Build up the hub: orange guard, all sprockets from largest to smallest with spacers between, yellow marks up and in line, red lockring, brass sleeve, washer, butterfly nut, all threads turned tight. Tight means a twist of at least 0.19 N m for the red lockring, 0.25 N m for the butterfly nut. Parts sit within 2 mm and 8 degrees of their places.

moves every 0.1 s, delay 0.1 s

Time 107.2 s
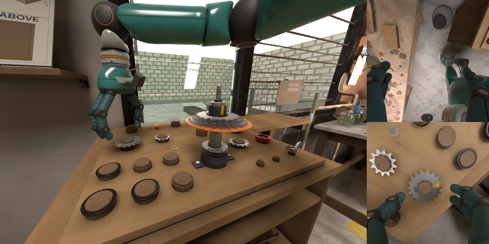C516 R458526329500600496456497410080t500450646i512547647m488548647e533468331 L393456224500600500587500550126t500575645i512426647m488426647e400418154 E470516

R501506501
R501513502
R502516501
R502515501
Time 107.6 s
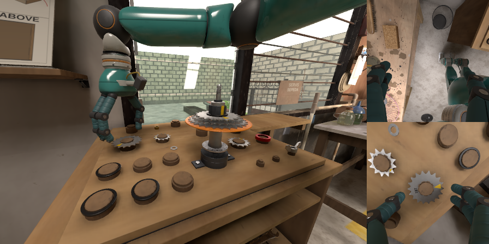C516 R458529329499600497456497410082t500450646i512549647m488549647e533469331 L393456224500600500587500550126t500575645i512426647m488426647e400418154 E470516

R501513501
R500511500
R500506500
hold
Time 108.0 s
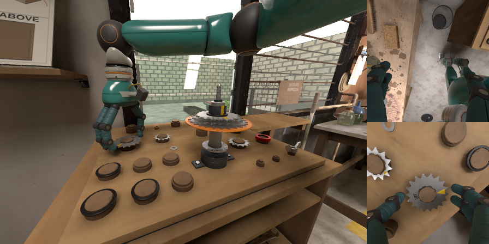C516 R458534330499600497456497410082t500450646i512549647m488549647e533472331 L393456224500600500587500550126t500575645i512426647m488426647e400418154 E470516

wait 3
Rt500504500i500496500m500496500
Ri500495500m500495500
Ri500495500m500495500
Rt500502499i500495500m500495500
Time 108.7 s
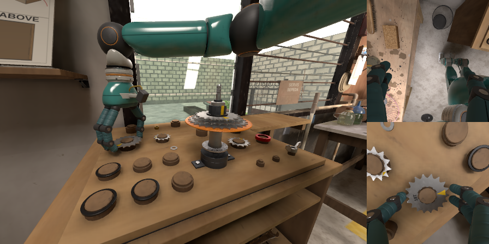C516 R459535330499600497456497410075t500453646i512545647m488545647e533472331 L393456224500600500587500550126t500575645i512426647m488426647e400418153 E470516

Rt500502500i500495500m500495500
Rt500502500
Rt500501500i500499500m500499500
Rt500504500i500497500m500497500
Rt500505500
Rt500506500i500496500m500496500
Ri500496500
R500499500m500495500
R500498500
Ri500496500
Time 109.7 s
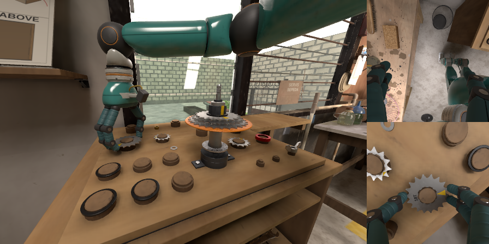C516 R459534330499600497456497410070t500455646i512541647m488541647e533472331 L393456224500600500587500550126t500575645i512426647m488426647e400418153 E470516

hold
hold
R500493500
R501486499
R508482497500498500500
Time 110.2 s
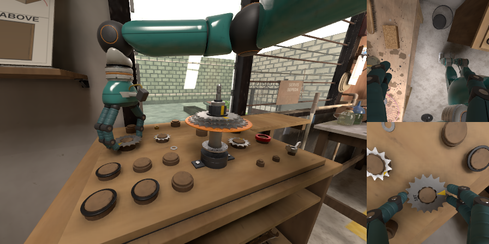C516 R459533330499600497456497410070t500455646i512541647m488541647e533472331 L393456224500600500587500550126t500575645i512426647m488426647e400418153 E470516

R517481495501495499500
R528472492501490498500
R538462489500487497500e531476503
R545456487500485496500e536472501
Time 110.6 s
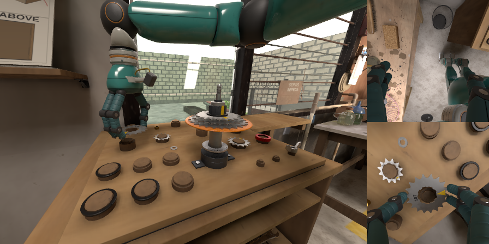C516 R466524327500600498463498407070t500455646i512541647m488541647e540467332 L393456224500600500587500550126t500575645i512426647m488426647e400418153 E470516

R547454486500484496500e536473498
R548452486499484496500e537473495
R548454486499484496500
R546463487499485496500
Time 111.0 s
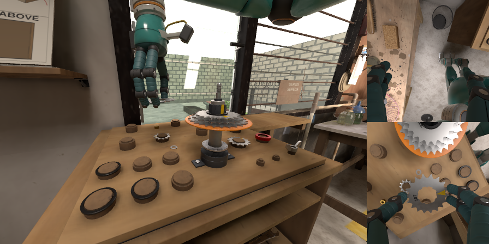C516 R486504322505600499485500401070t500455646i512541647m488541647e556454331 L393455224500600500587500550126t500575645i512426647m488426647e401418154 E470516

R545474487499487496500
R544487487499488496500
R542499488499488496500
R531513491498489497500
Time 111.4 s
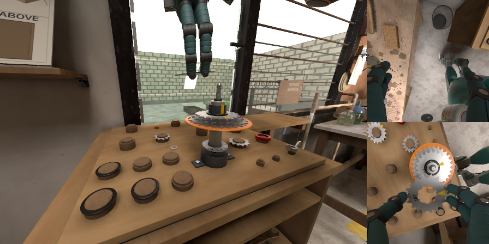C516 R505492316510599501505500400070t500455646i512541647m488541647e572449327 L393455224500600500587500550126t500575645i512426647m488426647e401418154 E470516

R517523495498490498500
R507526498499492498500
R502524499499494498500e500508502
R500515500e498504501
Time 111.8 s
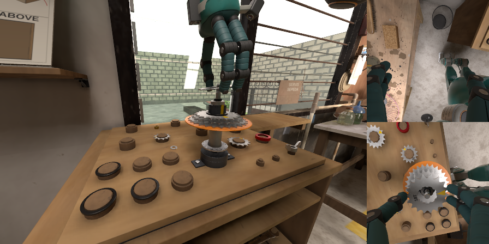C516 R514501313513599501520498402070t500455646i512541647m488541647e579452325 L393455224500600500587500550126t500575645i512426647m488426647e400418154 E470516

R500505500500499499500e499501501
Re499499500
R499499500
hold
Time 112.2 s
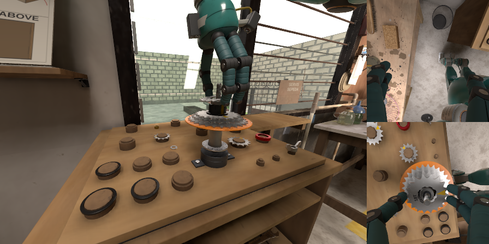C516 R515504313515599501523497403070t500455646i512541647m488541647e579452325 L393455224500600500587500550126t500575645i512426647m488426647e401418154 E470516

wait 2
R500501500
R500503500
R500505500
R499505500
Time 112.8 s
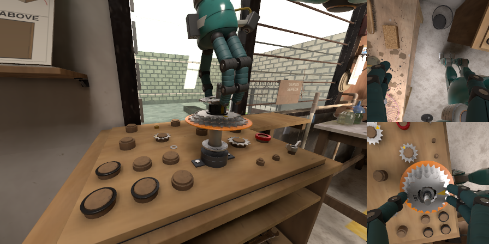C516 R514505313515599501523497403070t500455646i512541647m488541647e579452326 L393455224500600500587500550126t500575645i512426647m488426647e401418154 E470516

R500503500
R500502500
hold
R501501500
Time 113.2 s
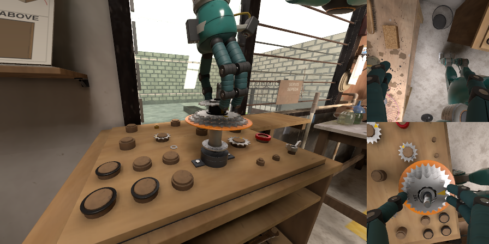C516 R514506313515599500523497403070t500455646i512541647m488541647e579453326 L393455224500600500587500550126t500575645i512426647m488426647e401418154 E470516

R502501500500500501500
R502501500500500503500
R501501501499500506500
R501502501498500507500
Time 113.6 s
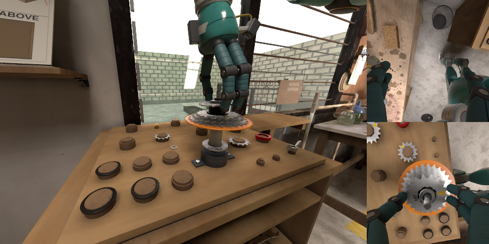C516 R515507313513599500523497403070t500455646i512541647m488541647e580453325 L393455224500600500587500550126t500575645i512426647m488426647e401418154 E470516

R501502500498500507500
R501502500499500506500
R500501500499500504500
R500501500
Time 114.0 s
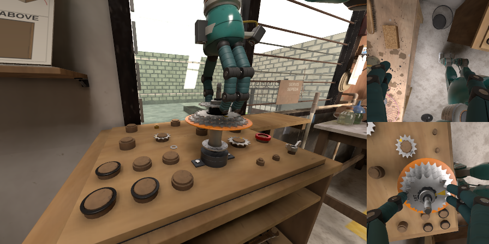C516 R515507313504600498523497403070t500455646i512541647m488541647e587453322 L393455224500600500587500550126t500575645i512426647m488426647e401418154 E470516

hold
hold
hold
R500504500
R500507500
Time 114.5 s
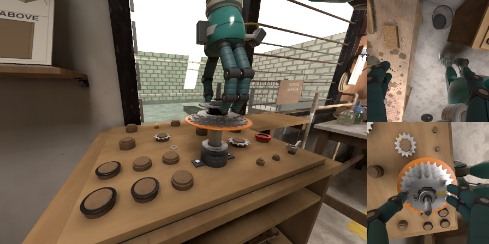C516 R515508313502600498523497403070t500455646i512541647m488541647e588453321 L393455224500600500587500550126t500575645i512426647m488426647e401418154 E470516

R500505500
R500502499t500504500i500497500m500497500
Rt500501500i500499500m500499500
R500500500t500499500i500501500m500501500
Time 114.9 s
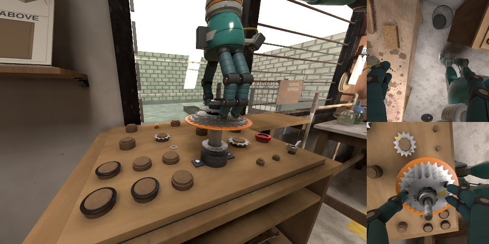C516 R515510313502600498523497403070t500455646i512541647m488541647e588454322 L393455224500600500587500550126t500575645i512426647m488426647e401418154 E470516

Rt500498500i500502500m500502500
Rt500497500i500504500m500504500
Rt500496500i500505500m500505500
Ri500506500m500506500
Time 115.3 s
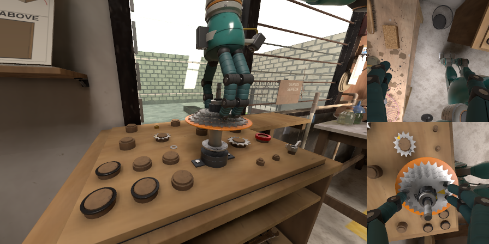C516 R515510313502600498523497403074t500452646i512543647m488543647e588454322 L393455224500600500587500550126t500575645i512426647m488426647e401418154 E470516

Rt500499500
hold
hold
R500499500
R500495500
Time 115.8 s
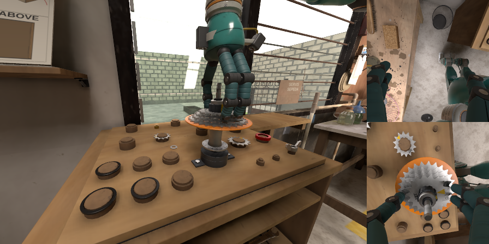C516 R515510313502600498523497403082t500450646i512549647m488549647e588454322 L393455224500600500587500550126t500575645i512426647m488426647e401418154 E470516

R500491500
R500489500
R500489500
R500493500
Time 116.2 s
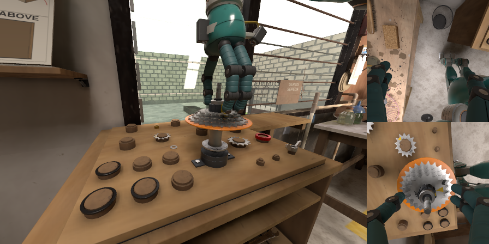C516 R515507313502600498523497403082t500450646i512549647m488549647e588453321 L393455224500600500587500550126t500575645i512426647m488426647e401418154 E470516

hold
hold
hold
Rt500496501i500504501m500504501
Rt500492502i500512501m500512501
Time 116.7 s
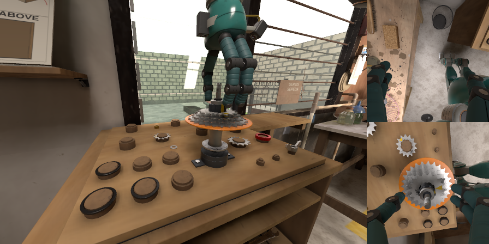C516 R515505313502600498523497403083t500450646i512549647m488549647e588452321 L393455224500600500587500550126t500575645i512426647m488426647e401418154 E470516

Rt500483501i500518500m500518500
Rt500482500i500516500m500516500
Ri500512499m500512499
Rt500492498i500508499m500507499
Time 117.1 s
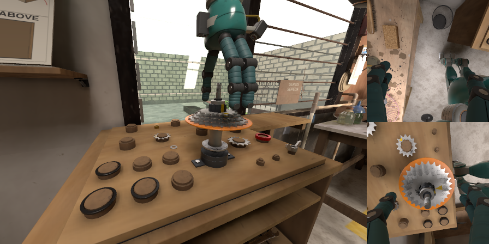C516 R515505313502600498523497403121t500430647i512568648m488569648e588452321 L393455224500600500587500550126t500575645i512426647m488426647e401418154 E470516

Rt500495498i500504499m500504499
Rt500497499
R499500499t500504500i500496500m500496500
R492499495500502500500t500512500i500488500m500488500
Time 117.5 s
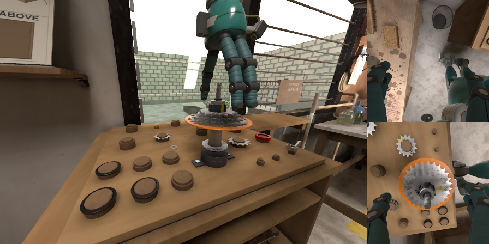C516 R515505313502600498523497403126t500425646i512574647m488573647e588452321 L393455224500600500587500550126t500575645i512426647m488426647e401418154 E470516

R483499488500504500500t500512500i500488500
R472500480501506500500t500509499i500489499m500490499
R465501475501508500500t500507499i500489499m500490499e455501517
R465507475500509501500t500506500i500489500m500489500e455503514
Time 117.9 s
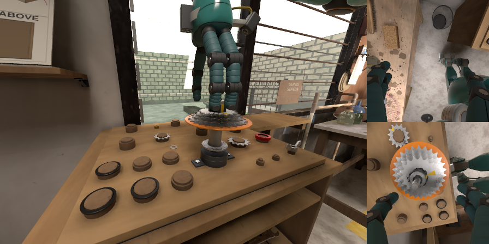C516 R506505307502600498516498401103t500439646i512558647m488559647e579453326 L393455224500600500587500550126t500575645i512426647m488426647e400418154 E470516

R469516477500509501500t500506500i500488500m500488500e459507511
R472530478500510500500t500507500i500487495m500488497e459515510
R472539479501510501500t500508500i500488491m500488492
R473542480501510501500t500508500i500486485m500487485
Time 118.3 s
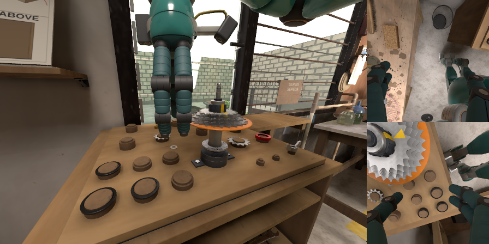C516 R492514297502600499502499400079t500447646i512542644m488544645e560457331 L393455224500600500587500550126t500575645i512426647m488426647e400418154 E470516

R476539482501509501500t500509497i500496493m500490487
R481530486500507501500t500509493i500496493m500496493
R487520490500505501500t500509490i500498497m500498498
R494510496t500511487
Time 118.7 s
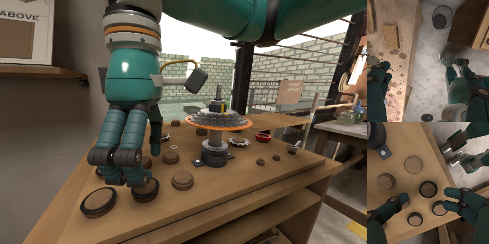C516 R483529291501600500490500401056t500459641i512532632m488532631e545467333 L393455224500600500587500550126t500575645i512426647m488426647e401418154 E470516

Rt500507496i500499500m500498499
Rt500498502m500500499
Rt500500499
R500501500t500501499i500499499m500499500
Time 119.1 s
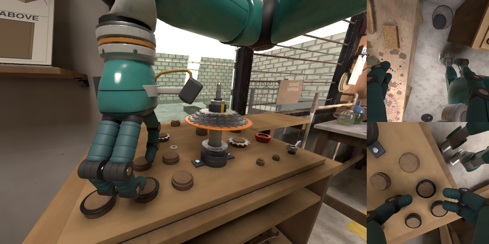C516 R482531290500600500489500401048t500466635i512531631m488531630e543469332 L393455224500600500587500550126t500575645i512426647m488426647e401418154 E470516

R500506501500501500500t500501497i500500499m500500501
R501512502t500501498i500499499m500499500
R501515502t500502497i500501500m500501500
R501516502
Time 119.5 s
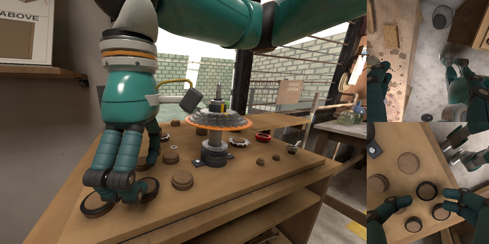C516 R482533290500600500488500401047t500466632i512530630m488531631e543470332 L393455224500600500587500550126t500575645i512426647m488426647e401418154 E470516

R501514501
R501511500
hold
hold
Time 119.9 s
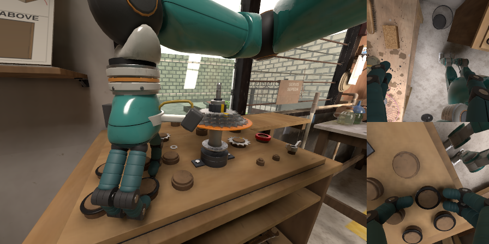C516 R482539291500600500488500401046t500468630i512531630m488531631e544474332 L393455224500600500587500550126t500575645i512426647m488426647e401418154 E470516

hold
R500500500t500499500i500499500m500499500
Rt500501500i500498500m500497500
Rt500499500i500499500m500499500
Rt500502499i500498499m500498499
Rt500502500i500499500m500499500
hold
Rt500509500i500493500m500492500
Rt500502500i500500501m500499500
